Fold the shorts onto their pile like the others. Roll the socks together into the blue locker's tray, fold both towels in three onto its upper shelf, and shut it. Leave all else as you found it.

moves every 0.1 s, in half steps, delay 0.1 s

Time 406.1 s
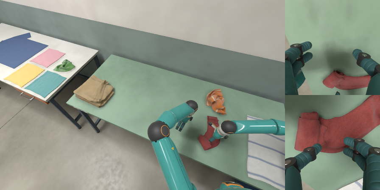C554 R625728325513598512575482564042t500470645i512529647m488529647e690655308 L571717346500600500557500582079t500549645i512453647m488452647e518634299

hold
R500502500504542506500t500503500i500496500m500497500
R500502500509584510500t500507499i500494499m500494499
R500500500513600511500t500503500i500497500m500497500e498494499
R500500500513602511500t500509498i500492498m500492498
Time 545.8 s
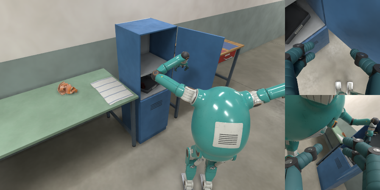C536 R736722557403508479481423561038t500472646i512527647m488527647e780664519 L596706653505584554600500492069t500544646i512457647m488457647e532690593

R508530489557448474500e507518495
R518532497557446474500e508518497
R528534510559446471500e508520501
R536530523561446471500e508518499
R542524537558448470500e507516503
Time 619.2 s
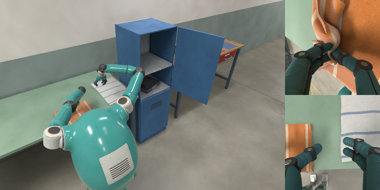C536 R405722608472589537579500561040t500471645i512528646m488528647e495674573 L340764558446574459559567545000t500508645i512493647m488492647e370708508

L502500500500500500500
hold
L500500500
hold
L500500500
Lm500524487
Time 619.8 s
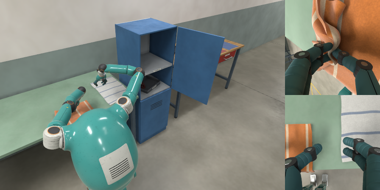C536 R405722608472589537579500561040t500471645i512528646m488528647e495674573 L340764558446574459559567545000t500508645i512493647m488492647e370707508

L500504502505500493500t500481488i500515491m500515491
L500508502510500486500t500501497i500497497m500497497
L500506502512500484500t500517500i500484499m500484499
L505506503510500484500t500520501i500482500m500482500
L509504507510498486500t500519501i500483501m500484501
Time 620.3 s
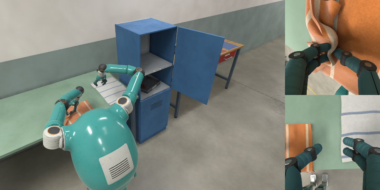C536 R405722607472589537579500561040t500471645i512528646m488528647e495674573 L341766559454582465565557549022t500520645i512482646m488481646e357702506

L513504508512498486500t500507501i500492501m500493501
L516504512512500484500t500501500i500498500m500499500
L518502516512500484500t500498500i500501500m500501500
L523498517512500482500m500501500
R500500500 L523492517514500482500
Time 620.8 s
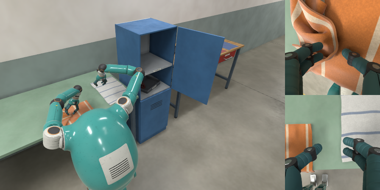C536 R405722608472589537579500561040t500471645i512528646m488528647e495674573 L346767562467591475572541555035t500527645i512474646m488475646e351700505

L518480514514500484500
L514474510510500486500
L507482507507500491500
hold
L500500500
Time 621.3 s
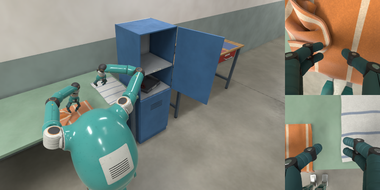C536 R405722607472589537579500561040t500471645i512528646m488528647e495674573 L349762565477596483576529558034t500526645i512475646m488475646e346696503

hold
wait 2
L491476491507500491500t500509500i500491500m500491500
L481452482514500482500t500517500i500483500m500483500
L475438479517500477500t500521500i500479500m500479500
L477442477517500479500m500484500
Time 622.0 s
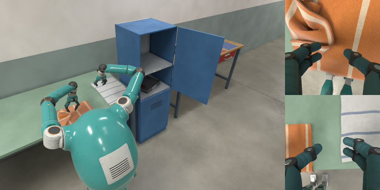C536 R405722608472588537579500561040t500471645i512528646m488528647e495674573 L347756563485598489578519560056t500537646i512464647m488464647e333691496

L472450474517500490500
L465460469518500501500
L463462465520500509500
L460462463518502510500i500499500
L461462465518502510500
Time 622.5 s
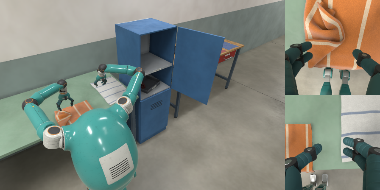C536 R405722607472589537579500561040t500471645i512528646m488528647e495674573 L337742554486599508579506561079t500549645i512453647m488452647e317683480

L461464465520500509500
L463462465520500509500
L463462465518500510500
L463462465518502510500
L463464465518502512500
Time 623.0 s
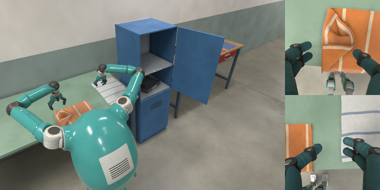C536 R405722608472589537579500561040t500471645i512528646m488528647e495674573 L327732545477594526579502561079t500549645i512452647m488452647e307677462

L460464463520500511500
L465466467518500510500
L479480481511500505500
L491494493
L498500500
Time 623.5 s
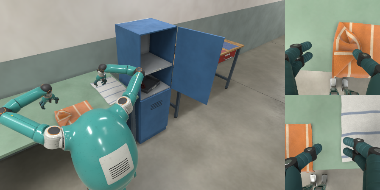C536 R405722607472589537579500561040t500471645i512528646m488528647e495674573 L319725539471588538579500561079t500549645i512452647m488452647e302675449

hold
hold
B503505500
B509512500
B515520500
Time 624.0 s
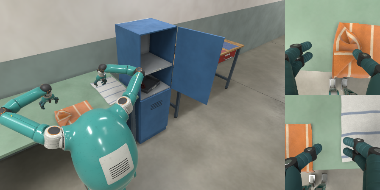C536 R404722607471588537579500561040t500471645i512528646m488528647e493674573 L319724539471588537579500561079t500549645i512452647m488452647e300675449

R492502501500500500500 B519526500
B521530500
B520528500
B517524500
B513518500
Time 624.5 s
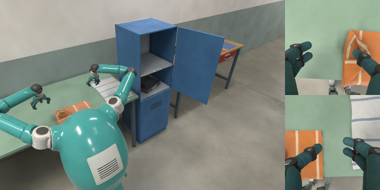C536 R386722607472588537579500561040t500471645i512528646m488528647e475674572 L300725538472588537579500561079t500549645i512452647m488452647e282675449

R504500499 B507509500
hold
hold
hold
hold
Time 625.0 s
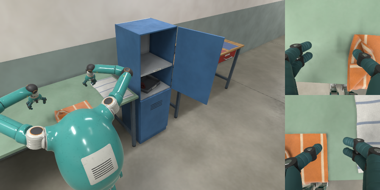C536 R382722607471588537579500561040t500471645i512528646m488528647e472674572 L297725538471588537579500561079t500549645i512452647m488452647e279675449

hold
hold
hold
R478510485497490494500t500504500i500496500m500496500
R451522469496482488500t500507498i500495499m500495499
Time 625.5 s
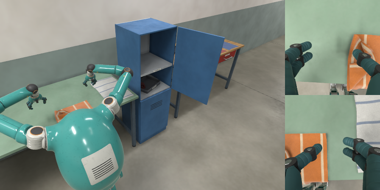C536 R380723606472589536578500563039t500472645i512527646m488528647e470674573 L296725538471588537579500561079t500549645i512452647m488452647e279675449

R440528464496478486500t500502500i500498500m500497500
R442526464496478486500t500507498i500495499m500494499
R444526463496480486500t500516495i500488497m500488497
R444526463494480487500t500502500i500498500m500498500
R444526463494478487500t500494502i500503501m500504501
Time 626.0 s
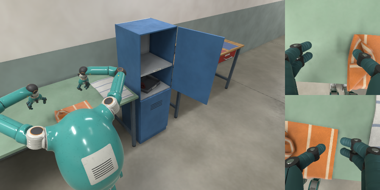C536 R365731595478594527563493577015t500485642i512517644m488517645e453677577 L296725538471588537579500561079t500549645i512452647m488452647e279675449

R442526464496478486500e430502502
R442526464496478486500t500494502i500504501
R442524464496478488500i500502501
R444526463494478489500
R444528463494478487500
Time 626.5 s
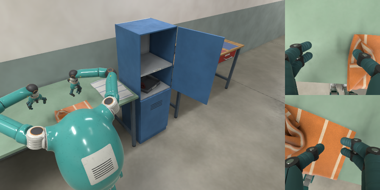C536 R351737586484597519547490588032t500475645i512524646m488524646e433679576 L296725538471588537579500561079t500549645i512452647m488452647e279675449

R443532466492480489500
R443534468489480492500
R445536469487478492500
R445536469487478492500
R445536469487480492500
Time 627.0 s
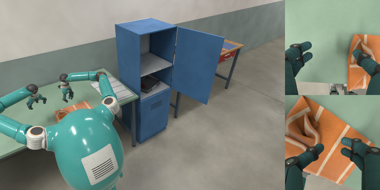C536 R334747576492600506525497597032t500475646i512524647m488524646e414686571 L296725538471588537579500561079t500549645i512452647m488452647e279675449

R445536469485480492500
R445536469485478492500
R449534471487480494500
R469520482493488497500
hold
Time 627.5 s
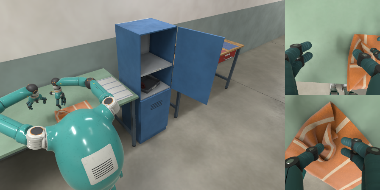C536 R322756568500600493508507599032t500475646i512524647m488524646e396693561 L296725538471588537579500561079t500549645i512452647m488452647e279675449

hold
hold
hold
hold
R500512500
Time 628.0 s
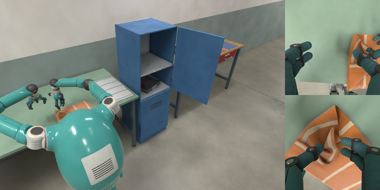C536 R322756568499600493508507599032t500475646i512524647m488524646e396693561 L296725538471588537579500561079t500549645i512452647m488452647e279675449

R500524500
R502530500
R502530502
R502530502
R500528500
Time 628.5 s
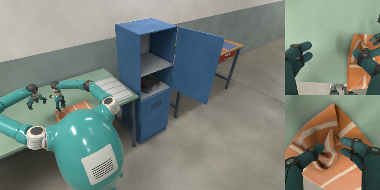C536 R322763568499600493508507599032t500475646i512524647m488524646e396697561 L296725538471588537579500561079t500549645i512452647m488452647e279675449

R502530500
R502528500
R500516500
R500506500
hold
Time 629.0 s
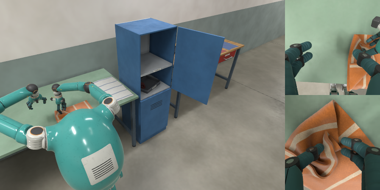C536 R322769568499600493508507599032t500475646i512524647m488524646e396700561 L296725538471588537579500561079t500549645i512452647m488452647e279675449

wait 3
Rt500505500i500495500m500496500
hold
Rt500505500i500495500m500496500
Rt500505500i500495500m500496500
Rt500505500i500495500m500496500
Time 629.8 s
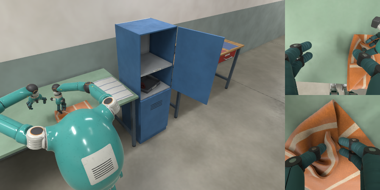C536 R322769568499600493508507599020t500481646i512518647m488519646e396700561 L296725538471588537579500561079t500549645i512452647m488452647e279675449

Rt500505500i500495500m500496500
Rt500505500i500495500m500496500
Rt500505500i500495500m500496500
Rt500505500i500495500m500496500
Rt500505500i500494500m500496500
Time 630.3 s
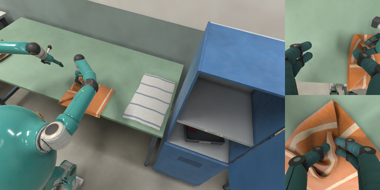C552 R406770482494600497587507549007t500489646i512511647m488514646e442701417 L367726487515588545595500469079t500549645i512452647m488452647e283676451

Rt500505500i500494500m500495500
Rt500506500i500494500m500495500
Rt500506499i500494499m500495500
Rt500507499i500493499m500495500
Rt500502499m500494500
Ri500497498m500493499
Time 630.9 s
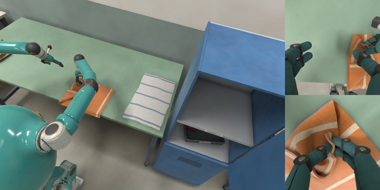C552 R406770482494600497587507549000t500492647i512507648m488509648e442701417 L367726487515588545595500469079t500549645i512452647m488452647e283676451

Ri500497498m500492499
Rt500505498i500495498m500497498
R500500500t500516493i500487495m500489495
Rt500526485i500479489m500481489
Rt500533479i500473485m500475486
hold
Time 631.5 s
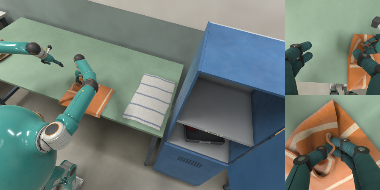C552 R406770482494600497587507549000t500493646i512503647m488505647e442701417 L367726487515588545595500469079t500549645i512452647m488452647e283676451

Ri500475486
Rt500530480
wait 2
R504492502m500477487
R505484503
R505482503
R505484503500502500500
R511486505501512503500
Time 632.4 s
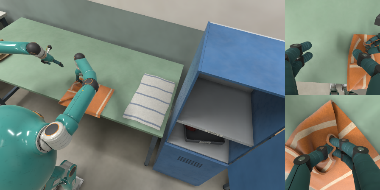C552 R407766482494600497587507549000t500493646i512503647m488505647e442700417 L367726487515588545595500469079t500549645i512452647m488452647e283676451

R515492505503524504500
R518496504502530505500
R518496504502530505500
R518496504502530505500
R519496503502530505500
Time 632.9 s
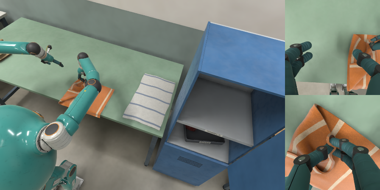C552 R412765484489599501596510525000t500494646i512503647m488505647e448699415 L367726487515588545595500469079t500549645i512452647m488452647e283676451

R519496503502530505500
R519498503502530505500
R517506502499530506500
R519512498497530510500
R517516497497530510500
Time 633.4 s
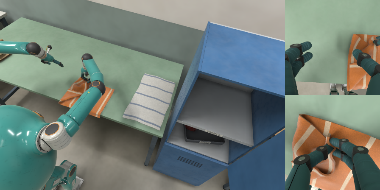C552 R417766484483598505598517494000t500494646i512503647m488505647e454700413 L367726487515588545595500469079t500549645i512452647m488452647e283676451

R520518496497530510500
R519518498496530512500
R519516498497528510500e520504487
R510510498499518506500
hold
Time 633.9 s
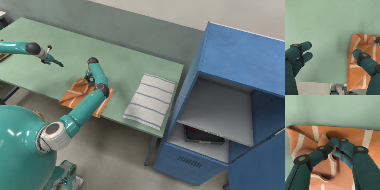C552 R421769484477597508593524473000t500494646i512502646m488505647e459702410 L367726487515588545595500469079t500549645i512452647m488452647e283676450

hold
hold
R509492500501500503500
R516484499501502507500
R519480498502504510500
